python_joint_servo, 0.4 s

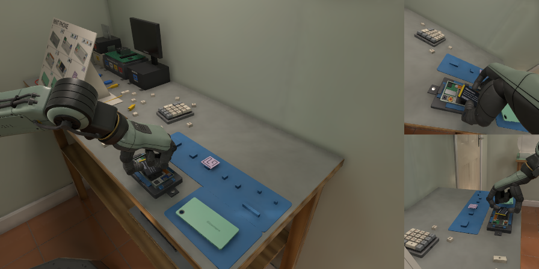R joints 59 -12 112 24 -71 -32, 362 -272 33, 4 9 -100, 89 -45 0, 19, tips 23 29 129, 23 81 131, 8 54 76, -13 51 67. Torso joints 731. Camera 40 -660 461, 67 48 -56, 58 -82 -2
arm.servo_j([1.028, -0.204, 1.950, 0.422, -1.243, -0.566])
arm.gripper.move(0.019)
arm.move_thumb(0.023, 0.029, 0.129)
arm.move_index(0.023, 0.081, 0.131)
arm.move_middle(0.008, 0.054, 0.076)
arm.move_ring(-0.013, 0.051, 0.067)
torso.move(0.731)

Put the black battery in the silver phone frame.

arm.servo_j([1.088, -0.150, 1.869, 0.558, -1.340, -0.836])
arm.gripper.move(0.004)
arm.move_thumb(0.023, 0.035, 0.127)
arm.move_index(0.024, 0.075, 0.129)
